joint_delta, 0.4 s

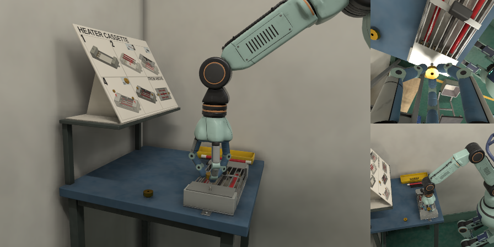R joints -12 14 102 -3 53 -167, 444 91 94, 0 0 -100, -100 -1 0, 24, tips 0 -20 146, 17 9 146, -17 10 146. Torso joints 155. Base. Camera 215 718 345, 43 -88 -18, -90 -44 3

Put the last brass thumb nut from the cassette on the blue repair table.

R500509476501516589485t500502500i495497498m503500499 B500500500
